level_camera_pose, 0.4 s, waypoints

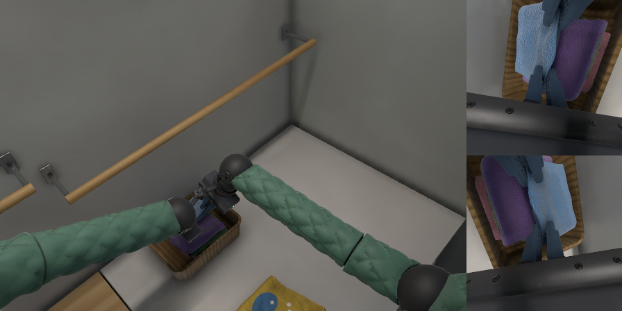R -169 911 723, -50 85 14, -60 -46 65, 8. L -224 913 670, -10 85 51, 61 46 -65, 8. Base. Camera 1037, -7 70 71, 100 10 0
R458728431450585514440454565008 L444728417490585551561546435008 B500500500

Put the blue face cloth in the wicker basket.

R461731428453588511438459567007 L447731414493587548562541433004
